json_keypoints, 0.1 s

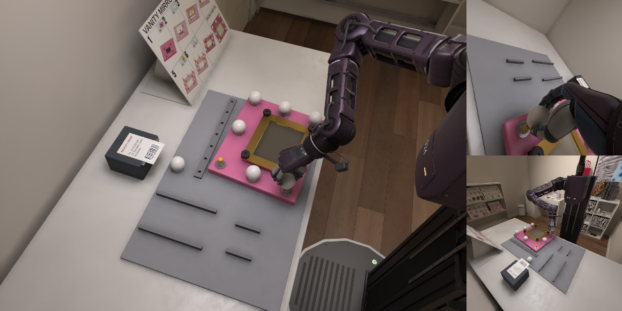R 367 -31 101, 1 0 -100, 86 51 1, 32, tips 13 17 104, 20 61 105, 5 61 105, -8 35 48, -18 34 44. Base. Camera 374 517 943, 15 -55 -82, -95 -32 4
{"arm": {"points": [366.2, -30.8, 220.8, 344.8, -44.2, 100.6, 389.3, -17.6, 100.9], "thumb": [13.0, 16.6, 104.3], "index": [19.5, 60.7, 105.2], "middle": [5.4, 61.3, 105.0], "ring": [-8.1, 34.9, 47.9], "little": [-18.0, 34.0, 43.7]}, "base": [0.0, 0.0, 0.000]}

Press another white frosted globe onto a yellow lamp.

{"arm": {"points": [362.9, -37.7, 220.6, 347.2, -48.1, 100.6, 378.6, -28.4, 100.5], "thumb": [16.1, 50.5, 91.1], "index": [17.7, 42.1, 99.4], "middle": [4.7, 43.7, 98.7], "ring": [-8.2, 34.5, 48.3], "little": [-17.8, 34.1, 43.7]}, "base": [0.1, 0.0, 0.000]}
